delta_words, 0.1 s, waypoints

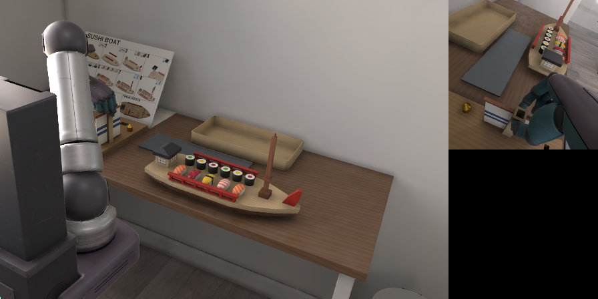R -323 589 1338, 14 95 28, 90 -1 -43, 9, tips 15 29 125, 16 63 126, 7 44 74, -10 40 66, -21 39 59. Base. Camera 721, 5 46 89, 100 -10 0

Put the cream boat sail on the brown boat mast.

R right 0 ccw 1 close 3t499503499i500495498m500500499r500500499l500500500 B500500500
